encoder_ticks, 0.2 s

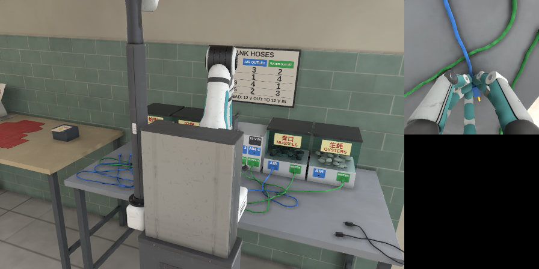R joints -9 19 136 0 25 -128, 413 60 24, -1 0 -100, -74 68 1, 12, tips 0 -11 145, 12 -2 144, 12 10 146, -13 7 145, -6 -3 141. Torso joints 619. Base. Camera -824 -307 751, 88 34 -34, 37 -93 2
1940,2266,3595,2053,2334,587,12,0,-11,145,12,-2,144,12,10,146,-13,7,145,-6,-3,141,619,0,0,2048

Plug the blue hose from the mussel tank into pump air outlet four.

1951,2227,3577,2052,2391,685,0,0,1,137,-6,2,132,-4,-6,132,4,-5,132,5,2,134,619,0,0,2048
